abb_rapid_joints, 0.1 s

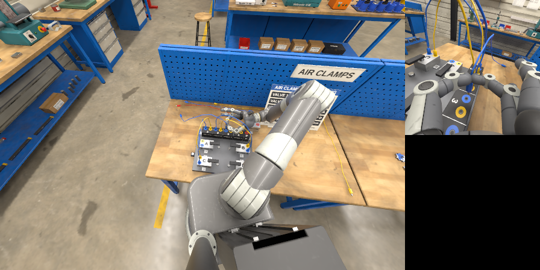R joints 53 68 15 89 6 106 -105, 499 -110 147, 5 98 -19, 99 -3 13, 0, tips 0 -13 159, 30 94 176, 0 6 162, -30 94 177. Torso joints 876. Base. Camera 7 143 890, 51 -10 -85, -19 -98 0
MoveAbsJ [53.2,67.7,15.0,89.0,6.1,105.8,-104.9], vmax, fine, tool0;
g_MoveTo 0.0;
Set_thumb [0.0,-13.2,159.5];
Set_index [30.3,93.9,176.4];
Set_middle [0.0,5.6,162.1];
Set_ring [-30.3,93.9,176.6];
Set_torso [876.3];
Set_base [0.0,0.0,0.0];

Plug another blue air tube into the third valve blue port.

MoveAbsJ [53.4,69.0,15.1,87.6,5.2,107.5,-104.7], vmax, fine, tool0;
g_MoveTo 0.2;
Set_thumb [0.0,1.1,150.1];
Set_index [30.3,94.5,176.0];
Set_middle [0.0,-16.5,146.7];
Set_ring [-30.3,93.7,176.8];
